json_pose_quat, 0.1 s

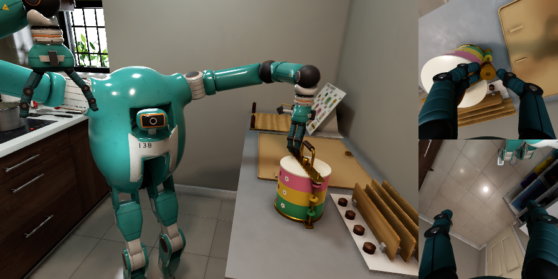R 288 -301 356, 0 0 -100, 0 100 0, 126, tips 0 -75 146, 12 74 147, -12 74 147. L 496 364 187, 0 -1 -100, -37 93 -1, 30, tips 0 24 146, 12 -23 146, -12 -23 146. Base. Camera 992 -353 519, -76 54 -36, 57 82 3
{"right": {"position": [0.288, -0.301, 0.356], "rotation": [0.001, 0.000, -1.000, 0.001], "gripper": 0.126, "thumb": [0.000, -0.075, 0.146], "index": [0.012, 0.074, 0.147], "middle": [-0.012, 0.074, 0.147]}, "left": {"position": [0.496, 0.364, 0.187], "rotation": [0.001, -0.186, 0.983, -0.003], "gripper": 0.030, "thumb": [0.000, 0.024, 0.146], "index": [0.012, -0.023, 0.146], "middle": [-0.012, -0.023, 0.146]}, "base": [0.000, 0.000, 0.000]}

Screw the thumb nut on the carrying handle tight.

{"left": {"rotation": [0.001, -0.185, 0.983, -0.003], "gripper": 0.021, "thumb": [0.000, 0.019, 0.146], "index": [0.012, -0.019, 0.146], "middle": [-0.012, -0.019, 0.146]}}
